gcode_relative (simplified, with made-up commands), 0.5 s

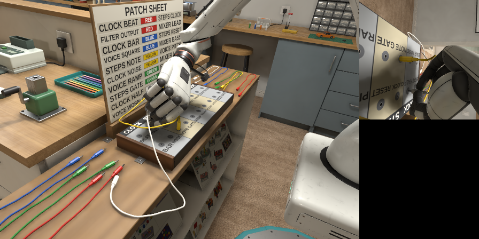R 579 115 64, 50 50 -70, -71 70 0, 0, tips 25 53 155, 26 77 158, 9 64 89, -14 61 79, -32 59 72. Base. Camera 234 579 421, 40 -76 -51, -87 -50 6

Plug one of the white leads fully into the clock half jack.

G91 G1 X1.0 Y-1.1 Z-0.8 A0.0 B0.0 C0.0 S0.4
M100 (thumb) 0.4 1.4 -0.3
M100 (index) 0.8 -1.5 -0.9
M100 (ring) 0.2 -0.9 1.0
